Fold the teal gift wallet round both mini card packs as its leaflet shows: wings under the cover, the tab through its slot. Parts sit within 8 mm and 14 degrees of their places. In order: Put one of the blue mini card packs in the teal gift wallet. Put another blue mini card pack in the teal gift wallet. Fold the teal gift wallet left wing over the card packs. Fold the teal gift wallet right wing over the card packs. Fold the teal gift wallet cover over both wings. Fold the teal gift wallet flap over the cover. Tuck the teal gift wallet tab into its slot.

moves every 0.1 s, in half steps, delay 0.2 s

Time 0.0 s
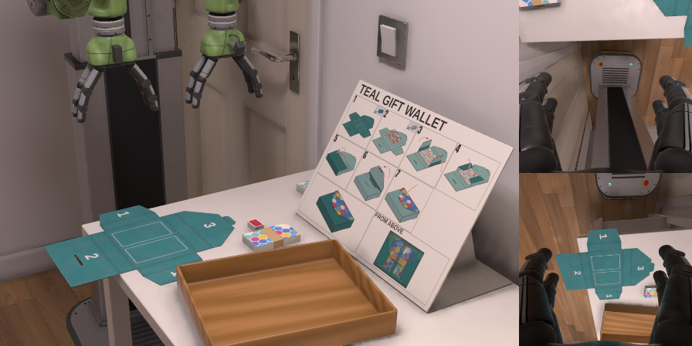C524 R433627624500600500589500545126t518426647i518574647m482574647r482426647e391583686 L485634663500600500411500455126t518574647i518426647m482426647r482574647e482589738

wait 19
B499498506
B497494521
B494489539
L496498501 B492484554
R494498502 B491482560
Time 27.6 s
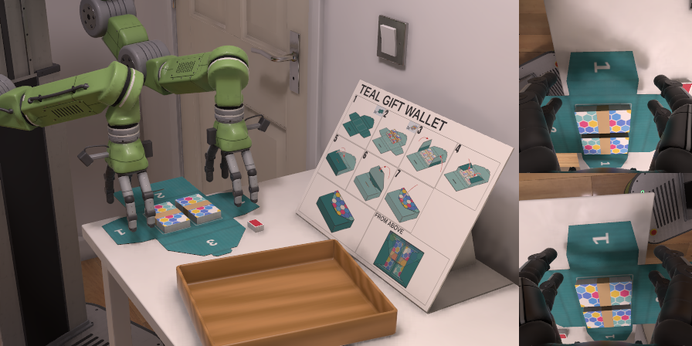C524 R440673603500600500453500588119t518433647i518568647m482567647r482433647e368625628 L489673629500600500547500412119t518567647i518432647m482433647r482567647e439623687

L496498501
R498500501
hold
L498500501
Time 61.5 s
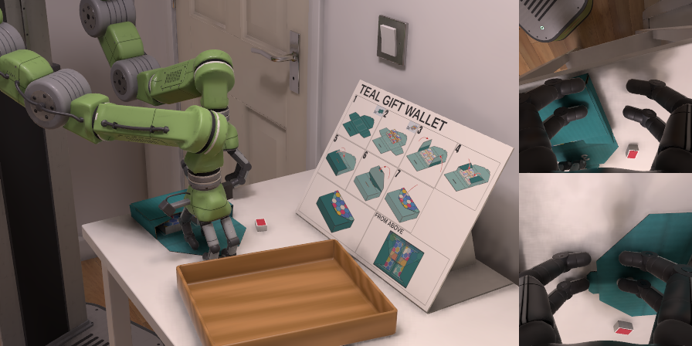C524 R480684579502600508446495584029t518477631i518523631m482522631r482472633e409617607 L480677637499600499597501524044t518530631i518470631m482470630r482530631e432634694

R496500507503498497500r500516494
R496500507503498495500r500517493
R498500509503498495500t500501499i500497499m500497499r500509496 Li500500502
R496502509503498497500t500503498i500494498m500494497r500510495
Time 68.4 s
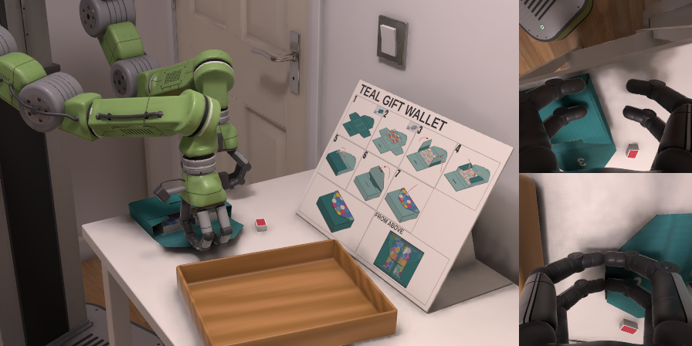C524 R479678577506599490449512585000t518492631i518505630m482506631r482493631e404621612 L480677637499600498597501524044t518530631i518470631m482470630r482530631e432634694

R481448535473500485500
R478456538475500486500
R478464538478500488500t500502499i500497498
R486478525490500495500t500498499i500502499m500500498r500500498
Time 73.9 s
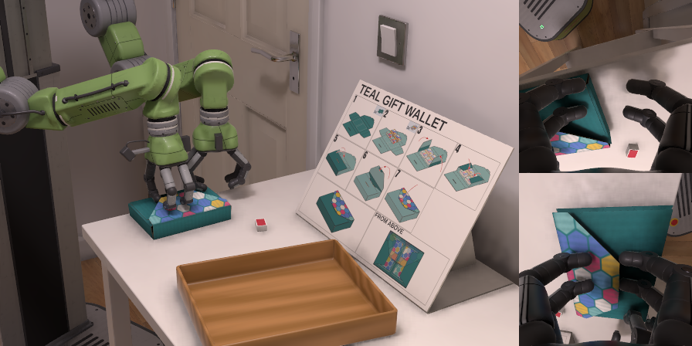C524 R459675612507599488450514585028t518478630i518523631m482523631r482478630e380627628 L480677637499600498597501524043t518530631i518470631m482470630r482530631e432635694

R500506500504500501500
R500504500505500503500t500499501m500498499r500500501
hold
Rt500499500m500498499
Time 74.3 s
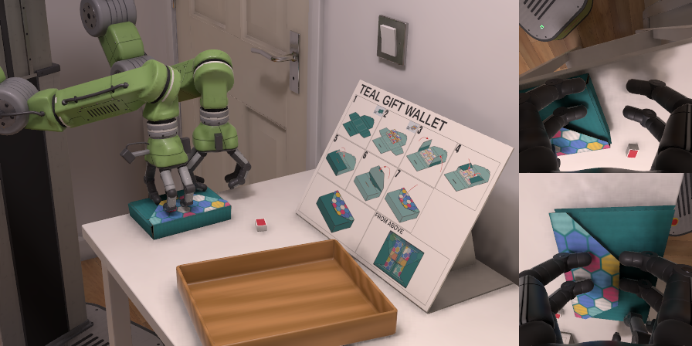C524 R459676612507599489450513585029t518478631i518523631m482524631r482477630e380628628 L480677637499600498597501524043t518530631i518470631m482470630r482530631e432635694

Rm500498499
hold
Rm500498500
Rt500501500
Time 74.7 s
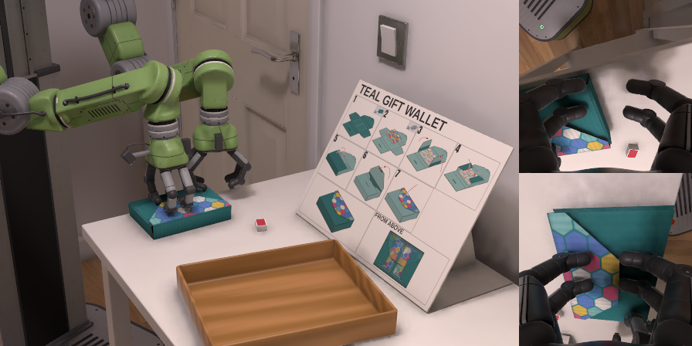C524 R459676612506599490450512586030t518477631i518523631m482523630r482477631e380628628 L480677637499600498597501524043t518530631i518470631m482470630r482530631e432635694

R500502500502500501500m500498500
R500500500507500504500
R499500502512500507500r500501500
R497502505512500507500
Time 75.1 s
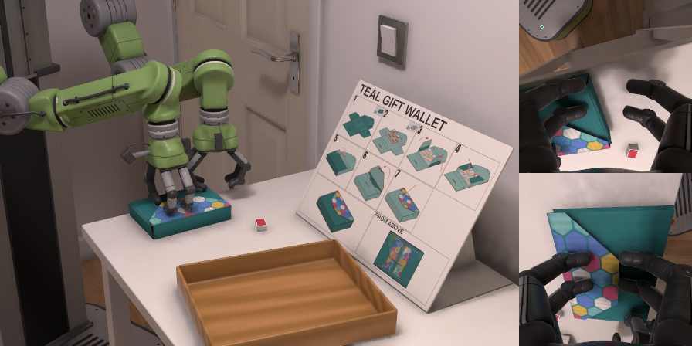C524 R459676612506599490450511586029t518477631i518523631m482523631r482477631e381627628 L480677637499600498597501524043t518530631i518470631m482470630r482530631e432635694

R496504507510500505500
R496506507507500504500m500501500
R495508506
Lm500490506
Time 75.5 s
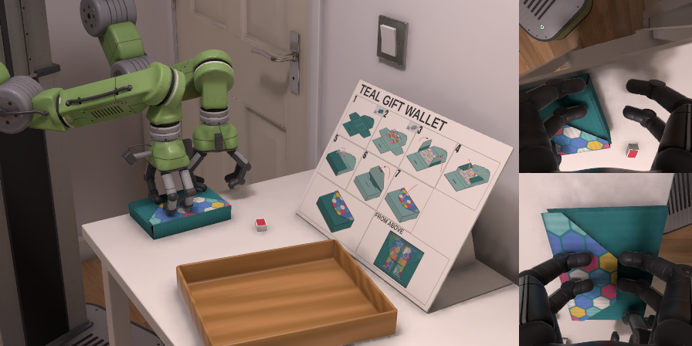C524 R459676612502600498449503586029t518478631i518523631m482521630r482477631e383626627 L480677637499600498597501524043t518530631i518470631m482470630r482530631e432635694

R497500503
R497484503 Li500501501
R499478502
R500484500
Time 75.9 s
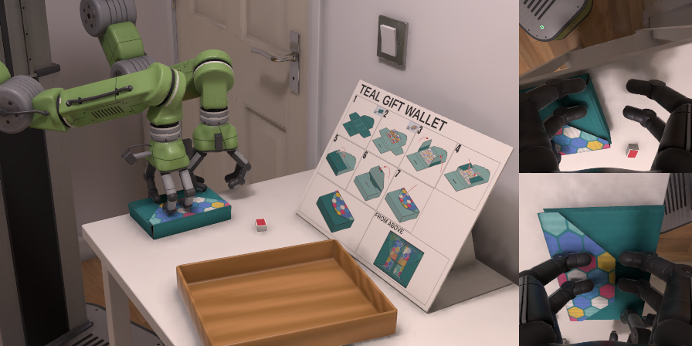C524 R458676613501600500449501586029t518478630i518523631m482522631r482478630e383626626 L480677637499600498597501524043t518530631i518470630m482470630r482530631e432635694

hold
hold
hold
R500476500 L497500503
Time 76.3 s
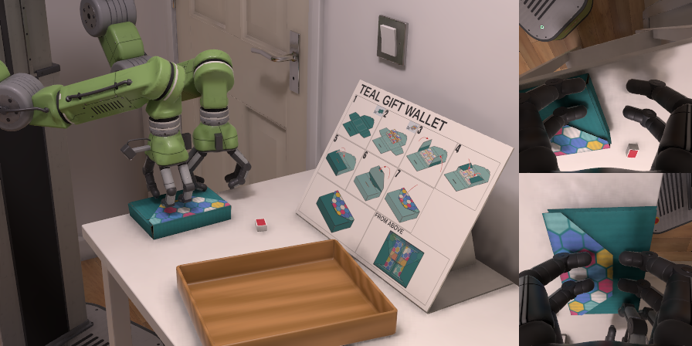C524 R458673613501600500449500586029t518478631i518523631m482522631r482478631e383625626 L480677637499600498597501524043t518530631i518470631m482470631r482530631e432635694

R496452495t500497500i500502500m500503500r500497500 L497482505t500502500i500499501m500488506r500502500
R478442473t500492500i500508500m500508500r500491500 L495460506t500506505i500492508m500480510r500508507
R455450451t500488504i500513506m500514506r500486506 L498442507t500510512i500486515m500480513r500513515
R440460436t500487510i500514512m500514512r500486512 L503434516t500517515i500482514m500489510r500517515
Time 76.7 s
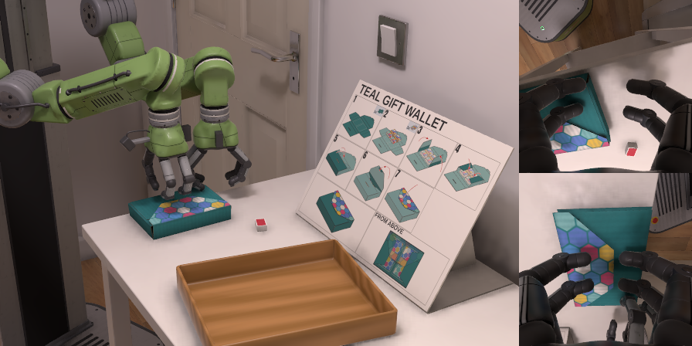C524 R458667612501600500449500586031t518476631i518523631m482523631r482477631e384623626 L480675637499600499597501524044t518531631i518470632m482461636r482531631e433634694

R434470431t500482515i500518514m500518514r500483514 L508440529t500515510i500485508m500497505r500514509
R435476427t500483511i500516510m500516510r500484510 L515450539i500492502m500503501
R437478425i500512505m500512505r500488505 L520460548
R437478427 L522466554t500502500
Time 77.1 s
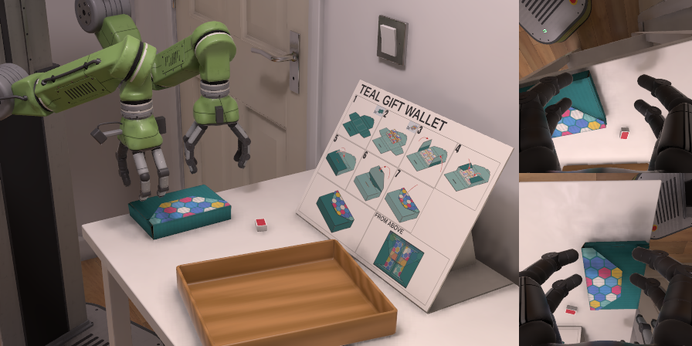C524 R446659599501600500449500586069t518458643i518543643m482543643r482457644e377619625 L481662641500600499597500524082t518548647i518450647m482447647r482549647e433628695

R438478430 L521468552
R445482441t500499500 L517474543
R458488456 L511480532
R479494477 L507490519
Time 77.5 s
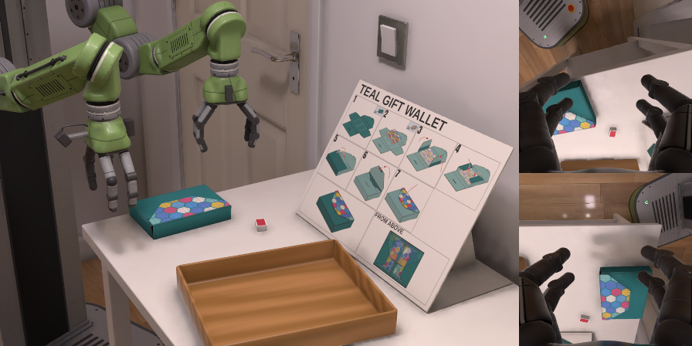C524 R434655584501600500449500586086t518449646i518551646m482551646r482449647e371616624 L486655652500600499597500524086t518551647i518449647m482448647r482551647e432622699

R491498492 L502496508
Re502490499 Le490462507
L498500501
hold
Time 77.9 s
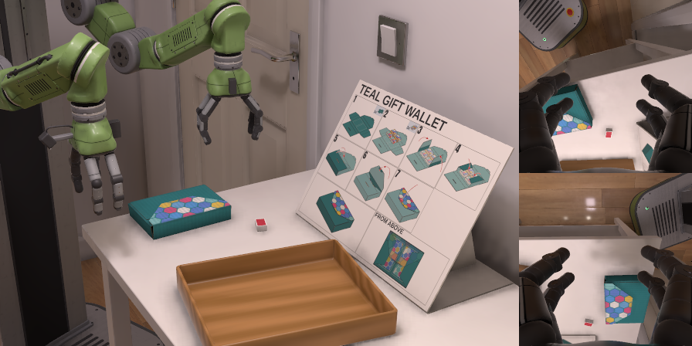C524 R430654579501600500449500586087t518449647i518551646m482552646r482449647e370614623 L487654655500600500597500524086t518551647i518449647m482448647r482551647e431619700

hold
hold
hold
hold
hold
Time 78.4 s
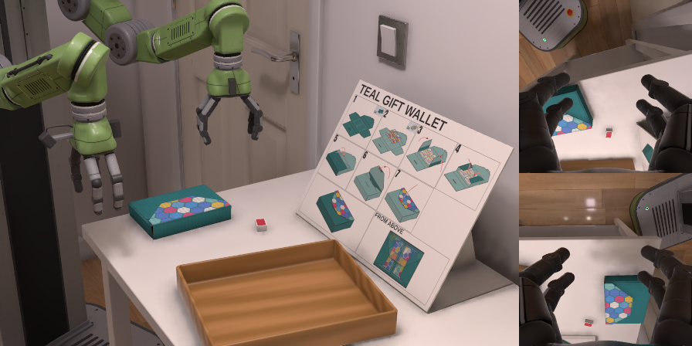C524 R430654580500600500449500586087t518449647i518551646m482552646r482449647e370613623 L487654655500600500597500524086t518551647i518449647m482448647r482551647e430614701

hold
hold
hold
hold
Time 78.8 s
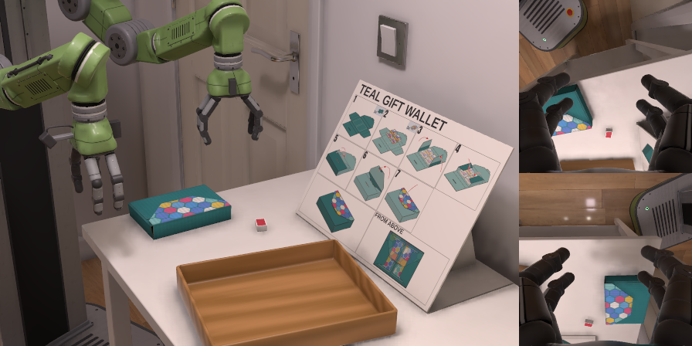C524 R430654580500600500449500586087t518449647i518551646m482552646r482449647e370613623 L487654655500600500597500524086t518551647i518449647m482448647r482551647e430614701

hold
hold
hold
hold
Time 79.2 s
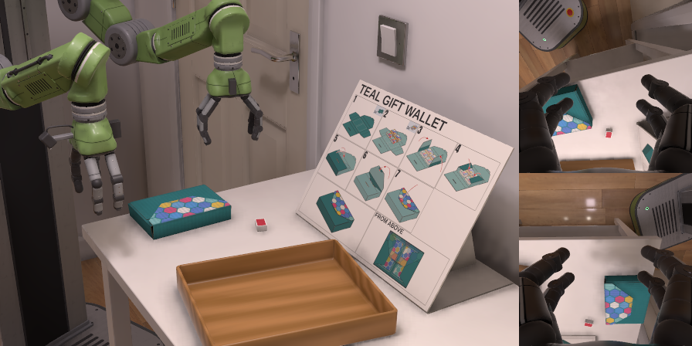C524 R430654580500600500449500586087t518449647i518551646m482552646r482449647e370613623 L487654655500600500597500524086t518551647i518449647m482448647r482551647e430614701

done
